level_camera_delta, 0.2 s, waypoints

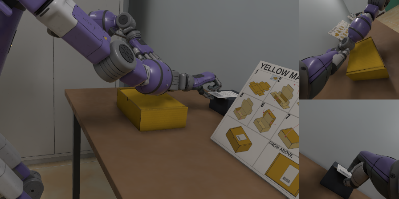R 280 329 1170, 66 69 29, 64 -72 27, 13, tips 15 27 125, 15 66 126, 6 44 75, -10 40 66. L -8 285 1234, 8 99 -7, -73 10 68, 29, tips 55 -104 74, 27 -144 97, 5 -153 101, -18 -145 97. Base. Camera 1172, 3 31 95, 100 -8 0

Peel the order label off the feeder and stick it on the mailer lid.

R500500500500500500494t500506500i500495500m500500500r500500499 L500499500499500501499t500500501i500501501m500500500r500500501 B499500500
